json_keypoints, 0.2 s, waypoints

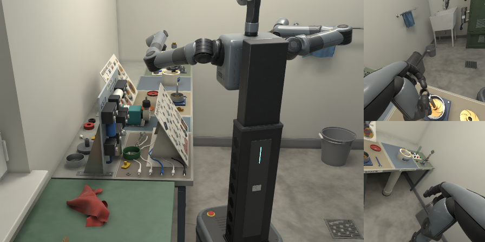R 459 -283 323, 0 0 -100, 97 23 0, 71, tips 17 -13 122, 29 105 123, 6 44 75, -13 40 67. L 597 241 218, -30 -13 -95, -48 88 3, 6, tips 17 -30 108, 25 -60 109, 6 -45 63, -14 -43 56. Base. Camera -1714 800 949, 88 -23 -41, -25 -97 1
{"right": {"points": [459.7, -282.7, 443.5, 414.9, -293.0, 323.7, 503.3, -272.4, 323.2], "thumb": [17.2, -12.8, 121.9], "index": [29.0, 105.1, 123.5], "middle": [5.6, 43.8, 75.0], "ring": [-13.1, 40.0, 66.7]}, "left": {"points": [632.3, 256.7, 331.8, 590.5, 252.1, 218.6, 603.1, 229.2, 217.9], "thumb": [17.2, -29.7, 107.5], "index": [25.1, -59.6, 109.4], "middle": [5.6, -45.0, 63.0], "ring": [-13.6, -43.0, 56.3]}, "base": [0.0, 0.0, 0.000]}

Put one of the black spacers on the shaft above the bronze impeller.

{"right": {"points": [460.4, -283.3, 443.0, 415.5, -293.5, 323.2, 503.9, -272.8, 322.7], "thumb": [17.0, -12.5, 122.1], "index": [28.3, 105.3, 123.4], "middle": [5.6, 43.9, 75.2], "ring": [-13.1, 40.0, 66.8]}, "left": {"points": [655.8, 237.6, 298.9, 615.5, 238.0, 185.4, 622.3, 219.2, 184.7], "thumb": [18.4, -36.9, 104.6], "index": [24.1, -51.8, 105.1], "middle": [5.6, -45.0, 62.9], "ring": [-13.5, -43.0, 56.2]}, "base": [0.0, 0.0, -0.001]}
